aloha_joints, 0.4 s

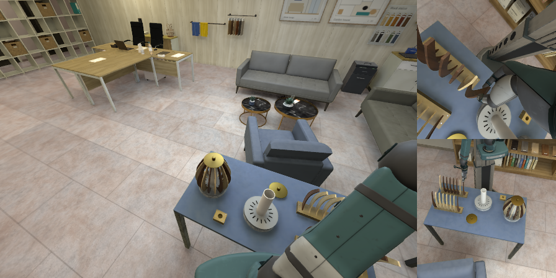R joints 61 32 130 18 148, 254 -339 1050, 53 -29 -80, -70 38 -60, 6, tips 15 32 124, 16 62 125, 6 44 71. Torso joints 861. Base. Camera 24 168 1820, 75 -4 -66, -6 -100 0
[1.063, 0.561, 2.276, 0.306, 2.577, 0.06, 0.015, 0.032, 0.124, 0.016, 0.062, 0.125, 0.006, 0.044, 0.071, 0.861, 0.000, 0.000, 0.000]

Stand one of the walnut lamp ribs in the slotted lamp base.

[1.062, 0.449, 2.293, 0.401, 2.552, 0.00, 0.016, 0.044, 0.120, 0.017, 0.051, 0.122, 0.006, 0.044, 0.067, 0.861, 0.000, 0.000, 0.000]
